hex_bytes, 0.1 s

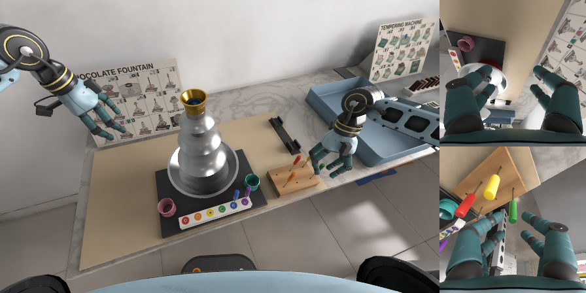R 328 490 269, -8 94 -32, 97 0 -23, 27, tips 18 -22 131, 19 22 131, -19 22 131, -19 -22 131. L -299 360 343, 23 97 12, -46 0 89, 65, tips 18 40 131, 19 -41 131, -19 -40 131, -19 40 131. Base. Head -3 54. Camera 639, 0 81 59, 100 0 0

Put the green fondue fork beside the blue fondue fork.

800800800800800800D318008008008008008008008008008008008008008008008008008006C0800800800800800800800800800800800800800800800800800
